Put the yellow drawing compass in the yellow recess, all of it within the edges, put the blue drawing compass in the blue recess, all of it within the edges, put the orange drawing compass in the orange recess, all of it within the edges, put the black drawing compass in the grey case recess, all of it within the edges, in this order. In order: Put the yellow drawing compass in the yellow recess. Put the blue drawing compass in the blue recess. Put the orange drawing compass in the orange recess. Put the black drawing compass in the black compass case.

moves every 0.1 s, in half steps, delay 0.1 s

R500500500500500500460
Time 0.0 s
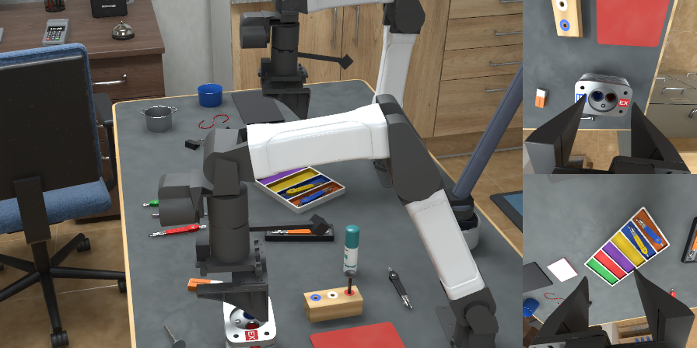C530 R522662605500600500507500400075 L500673457499600500508500400075

R500504494500496500460
R502508486500492500460
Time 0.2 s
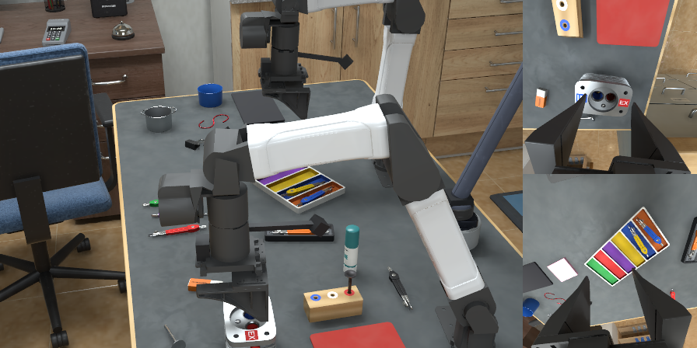C530 R522662604500600500508500400060 L500673457499600500508500400075

R502524469500482500472
R502544449499470498500
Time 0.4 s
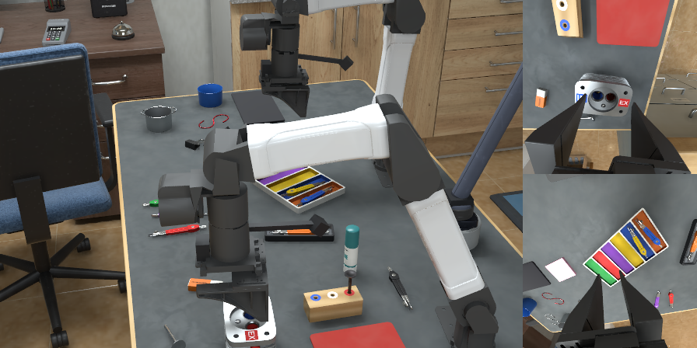C530 R523663603501600499511499401022 L500673457499600500508500400075

R502568434499460498500
R504586426499456498500
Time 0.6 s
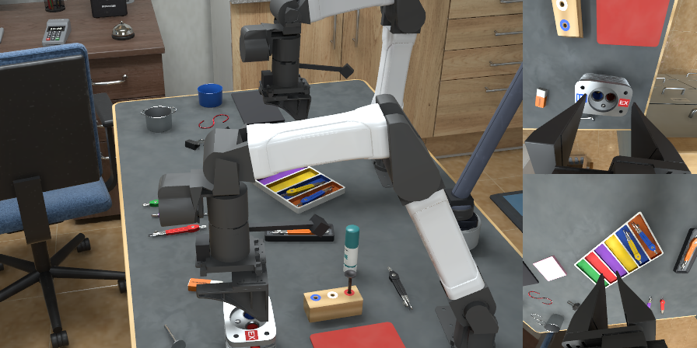C530 R523668598501600499521499402021 L500673457499600500508500400075

R506592427498458499500
R506590435499464498500
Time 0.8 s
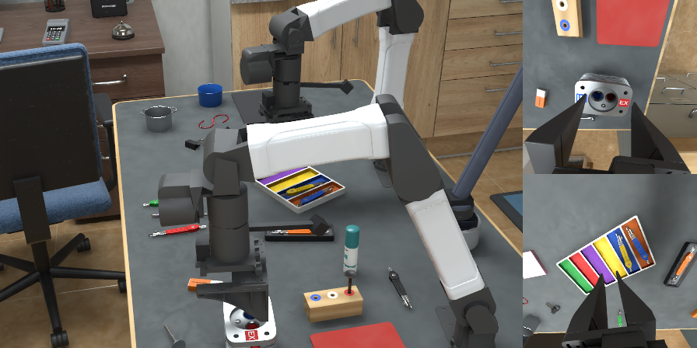C530 R523676591502600499535499406021 L500673457499600500508500400075

R505578454499474498500
R504562472499484498500
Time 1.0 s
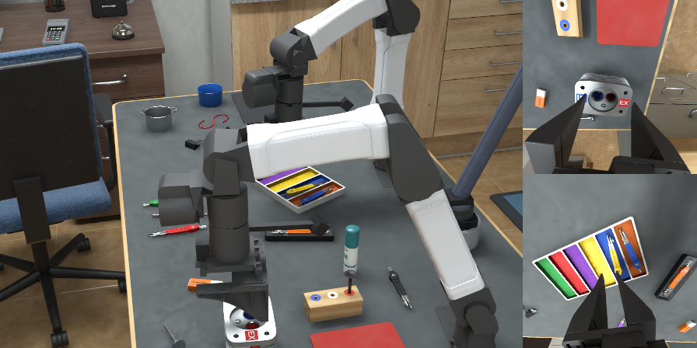C530 R523684585502600499545498411021 L500673457499600500508500400075

R501542488
R501526496
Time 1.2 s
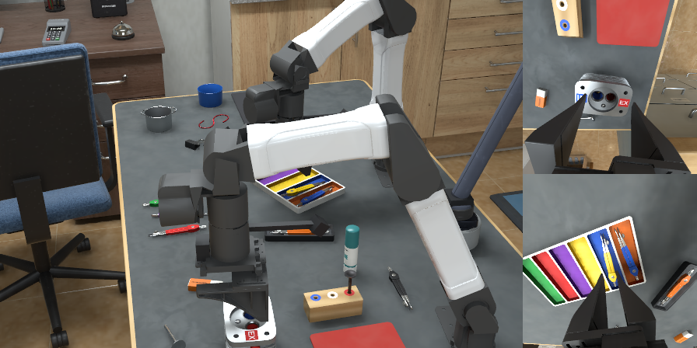C530 R524690583503600499548498413021 L500673457499600500508500400075

R501514498
hold
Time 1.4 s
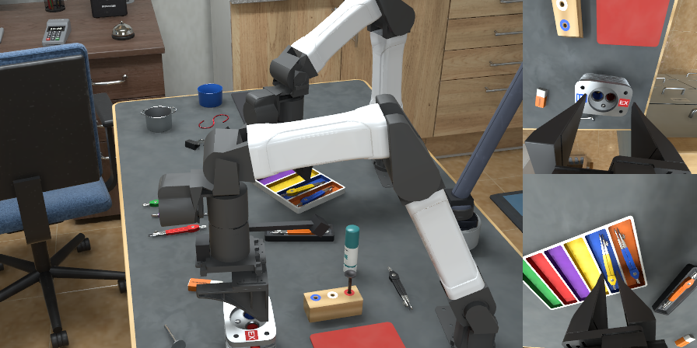C530 R524692583503600499549498413021 L500673457499600500508500400075

hold
hold
R498506499
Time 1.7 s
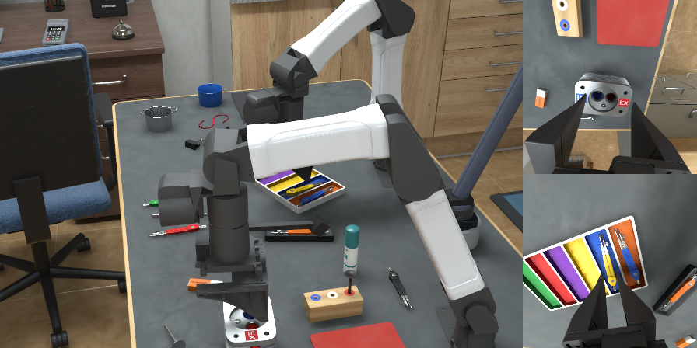C530 R524692583503600499549498413021 L500673457499600500508500400075

R496512501499498498500
R498520501
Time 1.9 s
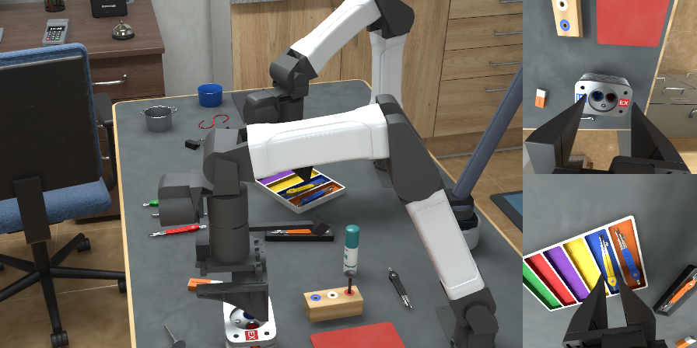C530 R523692583503600499549498413021 L500673457499600500508500400075

R500528500
R500530500
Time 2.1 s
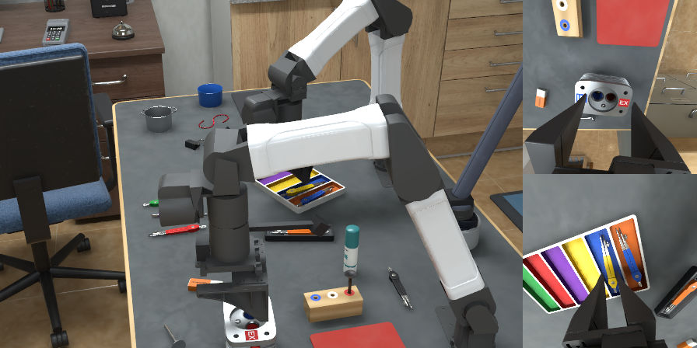C530 R523694583504600499549497413021 L500673457499600500508500400075

R500530500
R501524498
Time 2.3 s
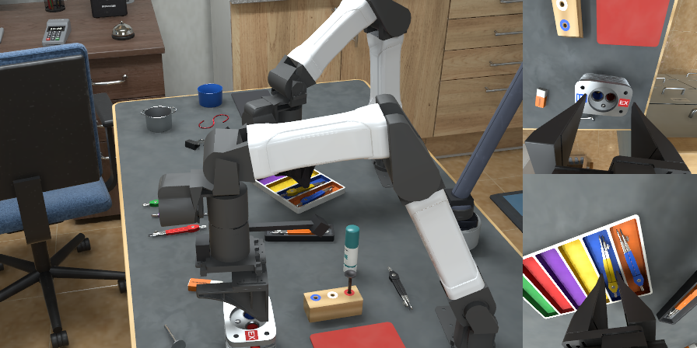C530 R523697583504600499549497413021 L500673457499600500508500400075

R501518498
R500510500
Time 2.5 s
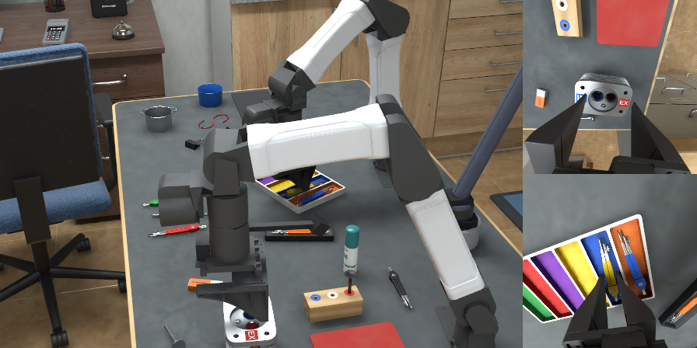C530 R523699583504600499549497413021 L500673457499600500508500400075

R500506500
R500504500500500500479
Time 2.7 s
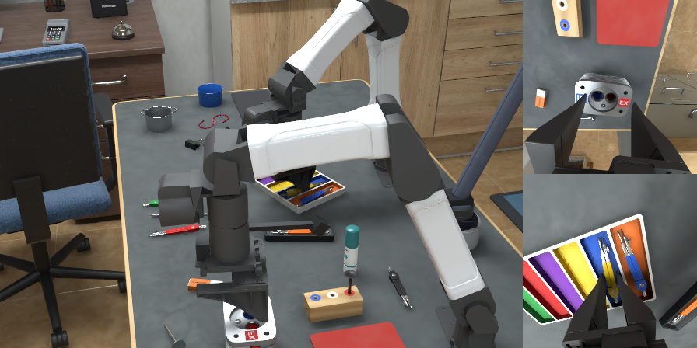C530 R523700583504600499549497413021 L500673457499600500508500400075

hold
R498504499
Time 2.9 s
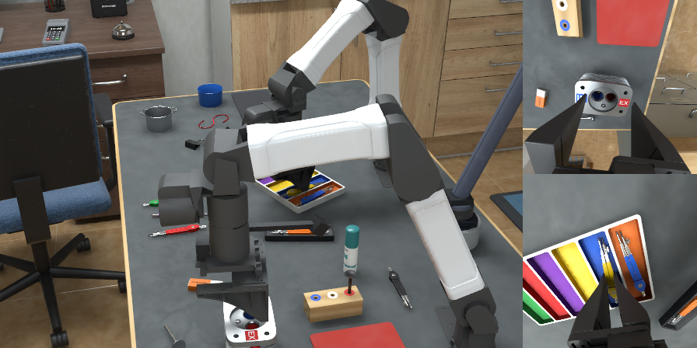C530 R523700583504600499549497413013 L500673457499600500508500400075

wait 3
R498492501
R498480501
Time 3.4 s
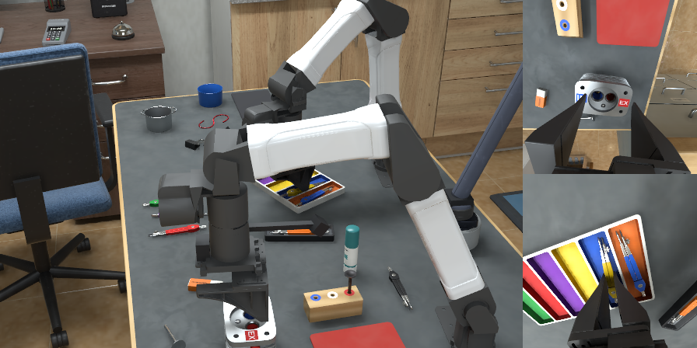C530 R523700583504600499549497413012 L500673457499600500508500400075

R496466501
R495458503500498500500
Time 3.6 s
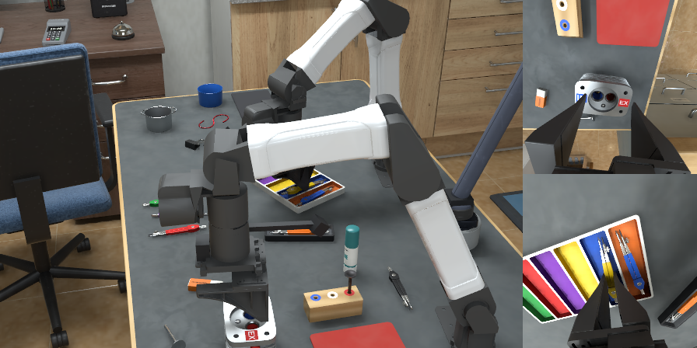C530 R523698583504600499549497413012 L500673457499600500508500400075

R490466514500492500500
R483482524500488500500
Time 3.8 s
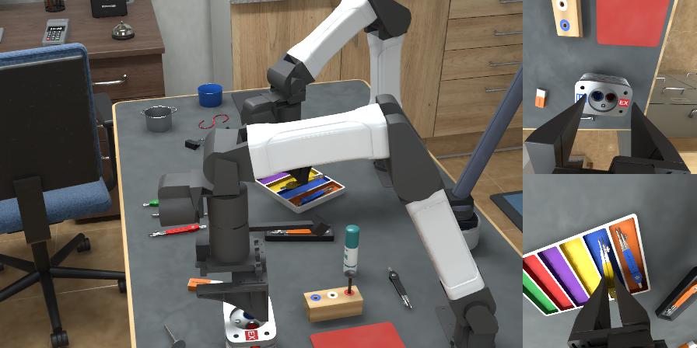C530 R523694584504600499550497413012 L500673457499600500508500400075

R476498535499484502500
R475506537498484501500
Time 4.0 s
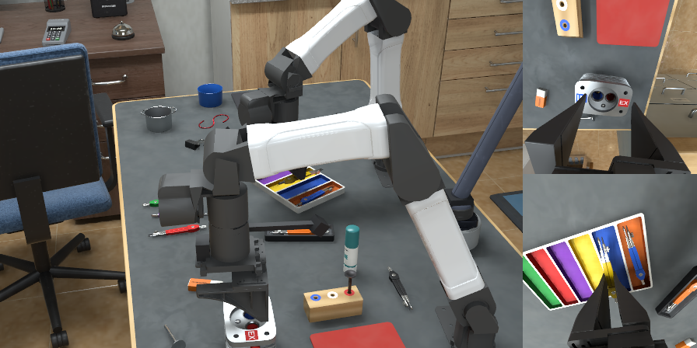C530 R521693586504600499553497415012 L500673457499600500508500400075

R481508530500486500500
R488508520
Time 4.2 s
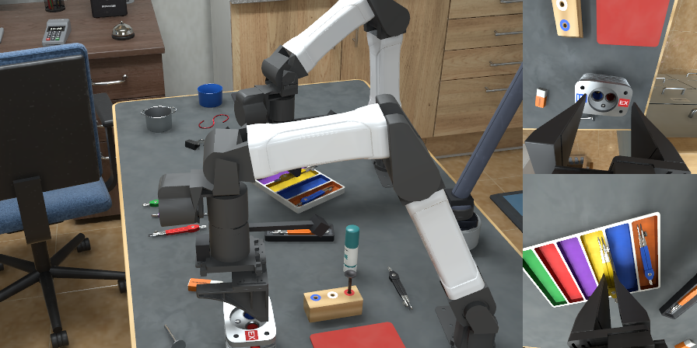C530 R519693589504600498557496418012 L500673457499600500508500400075

R493504510500496500500
R495502503
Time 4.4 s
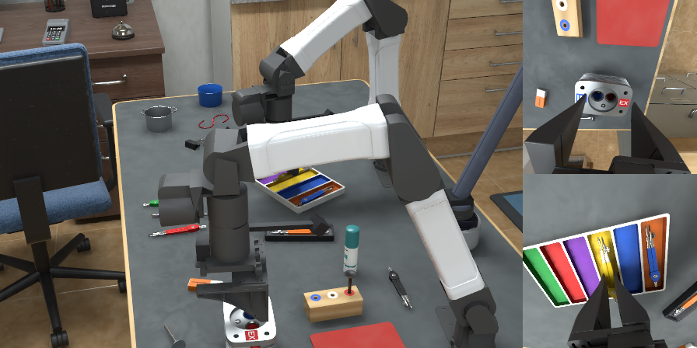C530 R518694591504600499559496419012 L500673457499600500508500400075

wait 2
R498504501500498500500
R498508501
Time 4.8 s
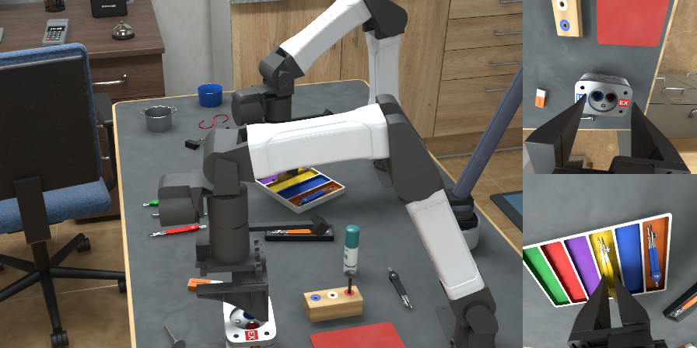C530 R518694591504600498559496420012 L500673457499600500508500400075

R498514499
R499518498500498500500
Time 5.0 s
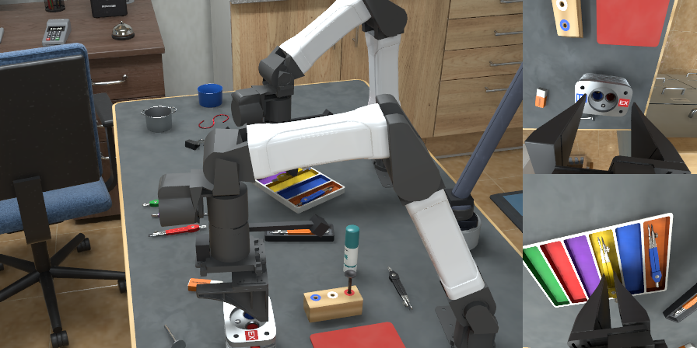C530 R517694591504600498560496420012 L500673457499600500508500400075

R500522500
R500522500
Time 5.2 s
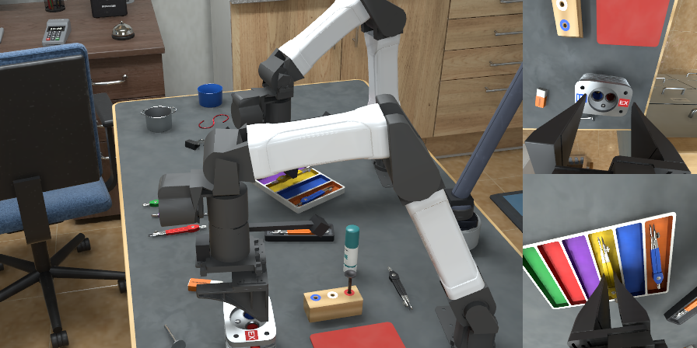C530 R517696591504600499560496420012 L500673457499600500508500400075

R500520500
R500514500
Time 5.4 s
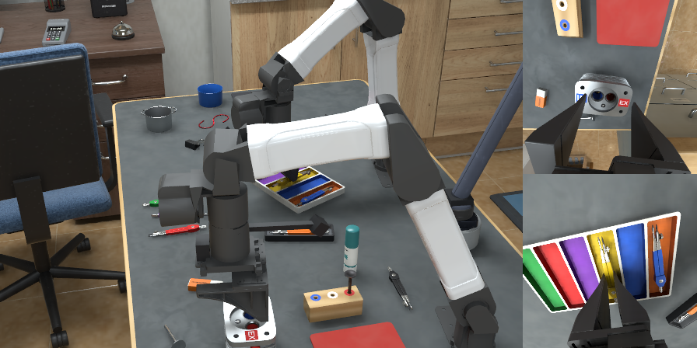C530 R517698591504600499560496420012 L500673457499600500508500400075

R500508500
hold
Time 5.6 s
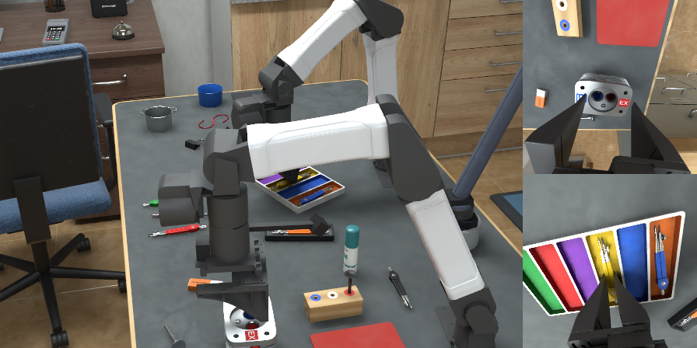C530 R517699591504600498560496420012 L500673457499600500508500400075

hold
R500502500500498500510
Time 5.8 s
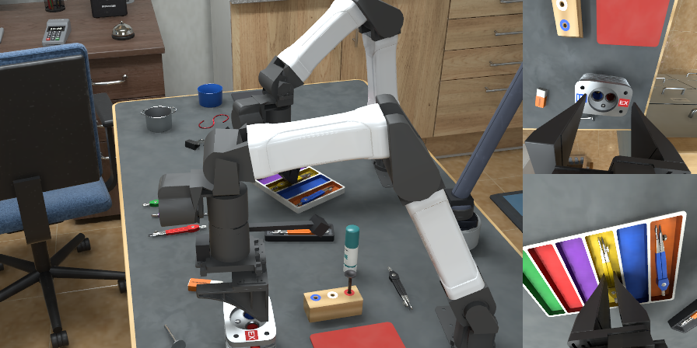C530 R517700591504600498560496420012 L500673457499600500508500400075

R500502500500498500508
hold
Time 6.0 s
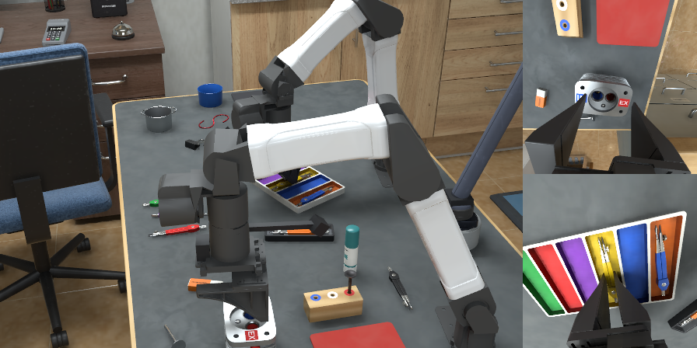C530 R517700591504600498560496420013 L500673457499600500508500400075

hold
hold
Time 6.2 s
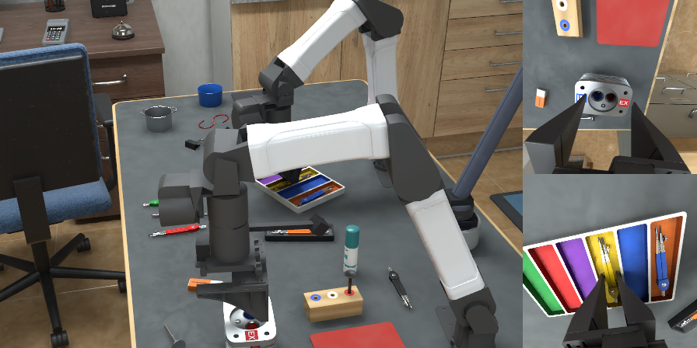C530 R518700591504600498560496420020 L500673457499600500508500400075

R498492499
R498480499
R501464498
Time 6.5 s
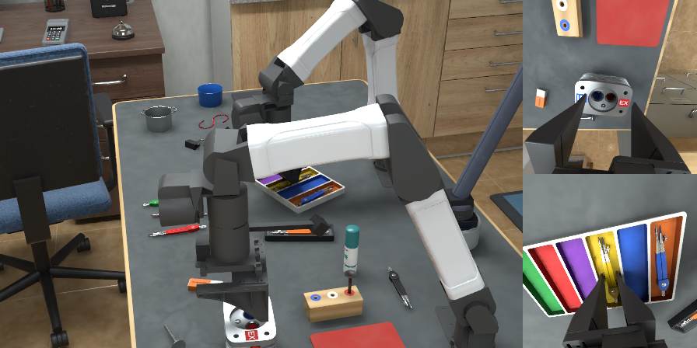C530 R518700591504600499560496420020 L500673457499600500508500400075

R506458493
R520468474500496500500
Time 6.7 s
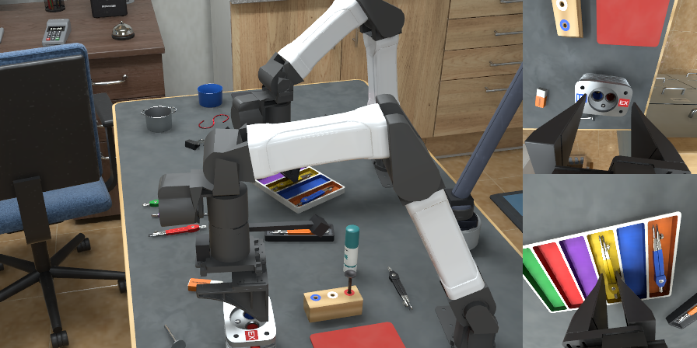C530 R517696591504600499560496420020 L500673457499600500508500400075

R536484452500492500500
R550500433500488500500
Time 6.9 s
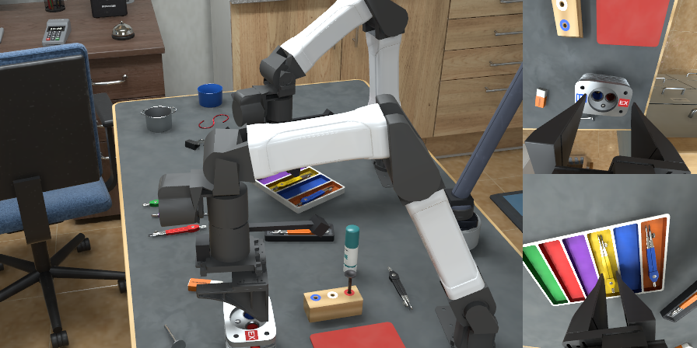C530 R519693589504600498561496421020 L500673457499600500508500400075

R555510430502488501500
R542512445502492501500
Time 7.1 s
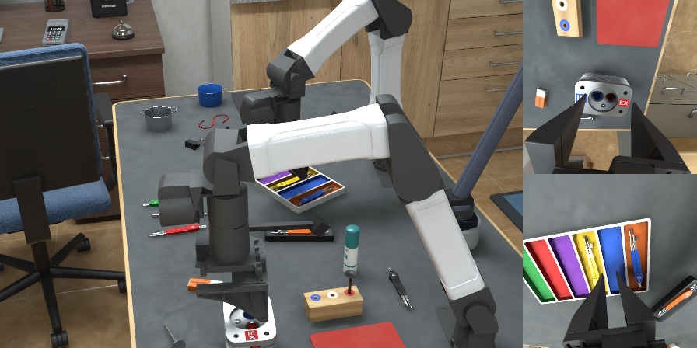C530 R523693583504600498564496424020 L500673457499600500508500400075

R526508466500496500500
R513504485
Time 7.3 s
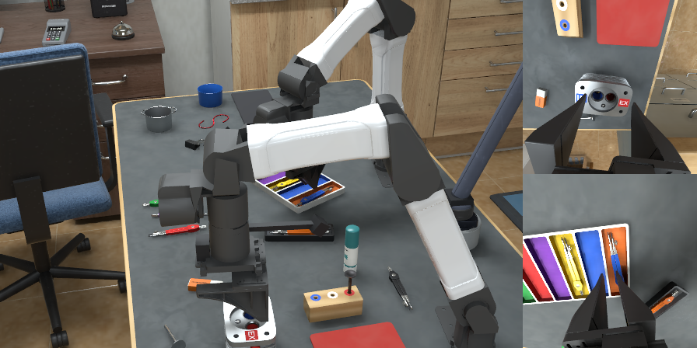C530 R528694578504600499567497426020 L500673457499600500508500400075

hold
hold
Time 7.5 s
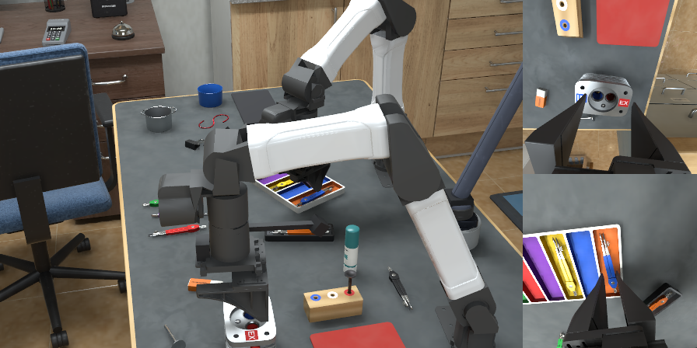C530 R529694576504600499568497426020 L500673457499600500508500400075

R501502498
hold
R500506500
R499510502500500500500
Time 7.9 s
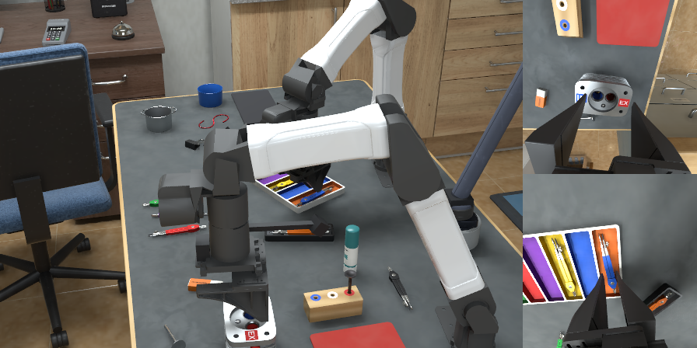C530 R529694576504600499568497427020 L500673457499600500508500400075

R499514502
R499518502
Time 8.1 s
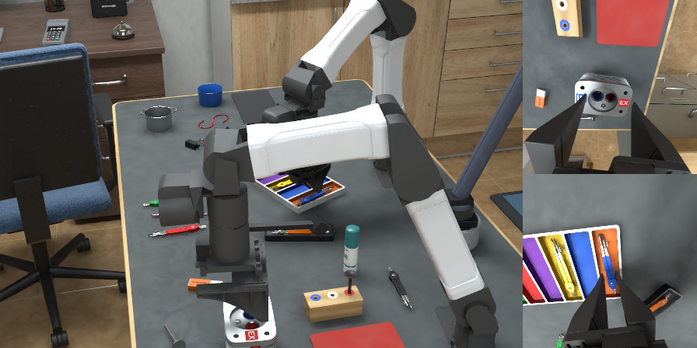C530 R529695576504600499568497426020 L500673457499600500508500400075

R498520501
R498520499
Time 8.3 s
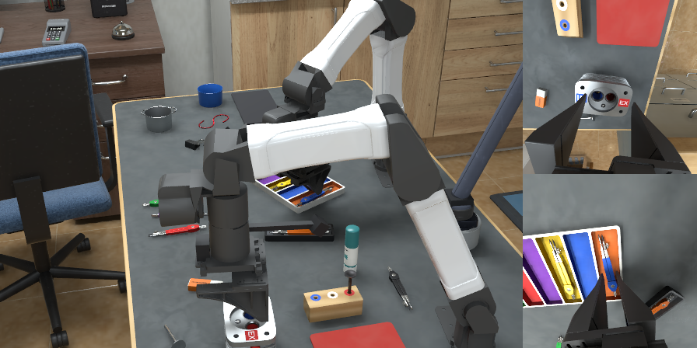C530 R529696576504600499568497426020 L500673457499600500508500400075

R500518500
R500514500
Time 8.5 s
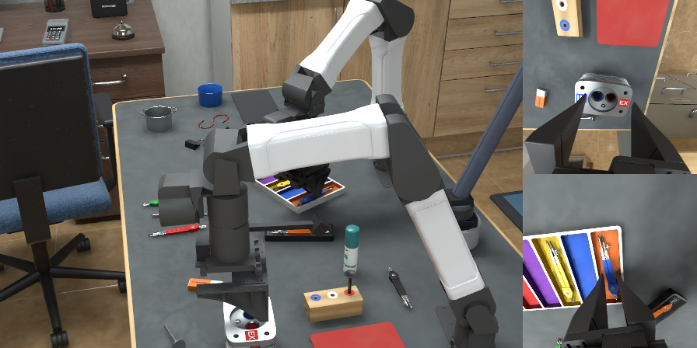C530 R529698576504600499567497426020 L500673457499600500508500400075

hold
hold
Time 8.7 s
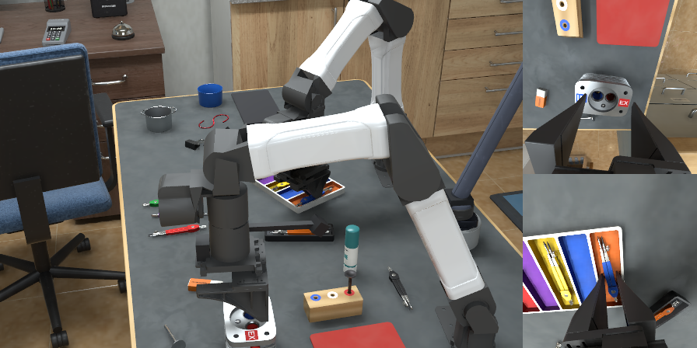C530 R529700576504600499568497426020 L500673457499600500508500400075

R498504499500500500479
hold
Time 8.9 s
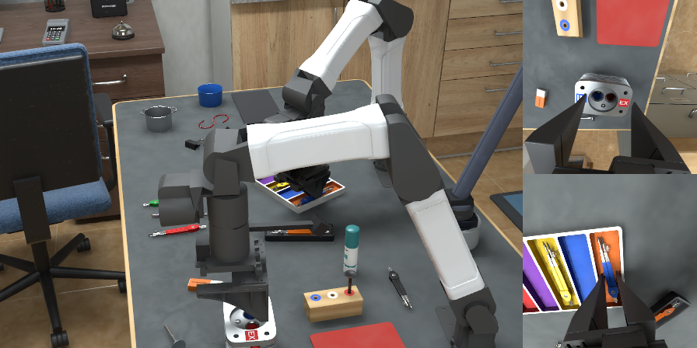C530 R529700576504600499568497426020 L500673457499600500508500400075

hold
hold
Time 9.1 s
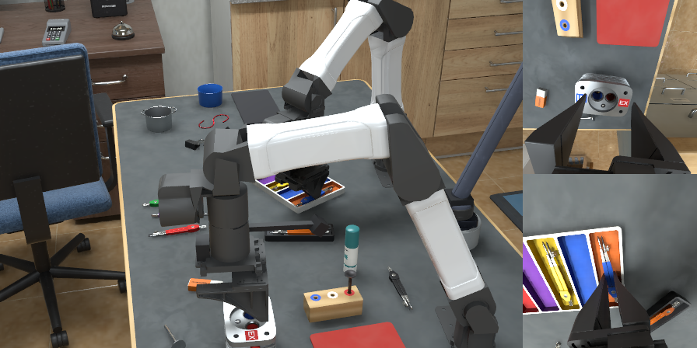C530 R529700576504600499567497426013 L500673457499600500508500400075

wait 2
R498492499
R498480501
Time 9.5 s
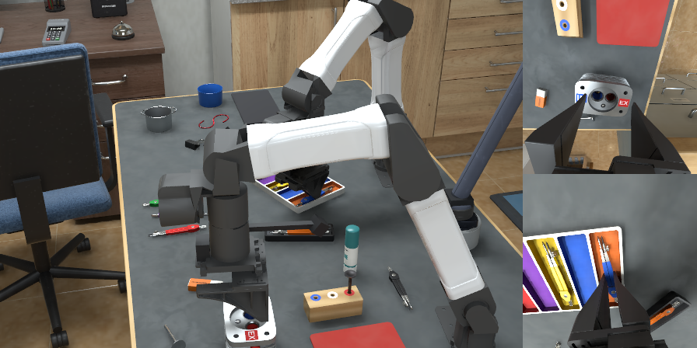C530 R529700576504600499567496426012 L500673457499600500508500400075

R498464501
R497458503
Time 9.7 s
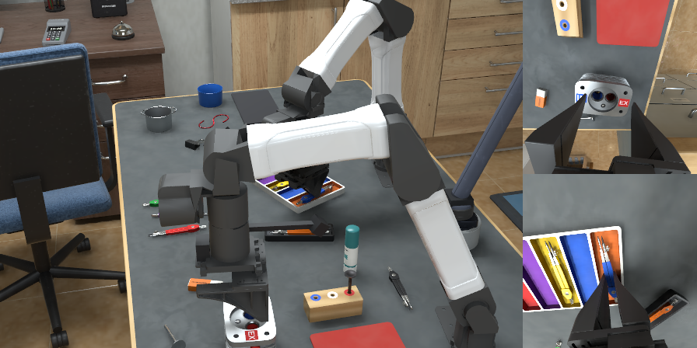C530 R529697576504600499567496426012 L500673457499600500508500400075

R490468514500504500500
R483484524500508500500
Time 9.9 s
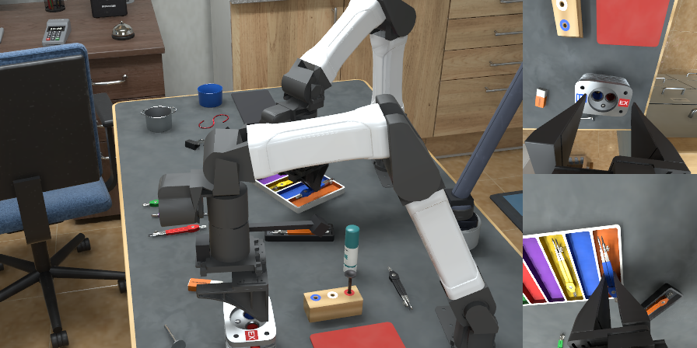C530 R529694576504600499567496426012 L500673457499600500508500400075

R478498533500512500500
R476506535500512500500
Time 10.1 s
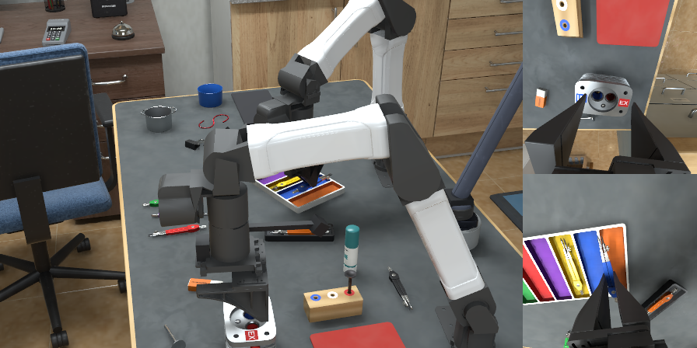C530 R527693579504600499565496424012 L500673457499600500508500400075

R482508528500510500500
R486506519
